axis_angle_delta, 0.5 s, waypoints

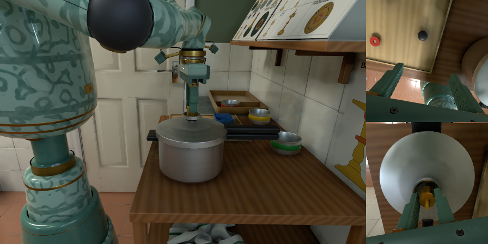R 439 -28 1034, 0 0 -100, -22 98 0, 26. L 444 208 1050, 0 0 -100, 0 -100 0, 78. Base. Camera 415 -646 1207, 0 94 -33, 100 0 1

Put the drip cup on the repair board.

right position: 0.0 -0.1 0.3; rotation: -0.01 0.00 1.00 41.7; gripper: 0.0
left position: 0.0 0.0 0.0
base: 0.0 0.0 0.0
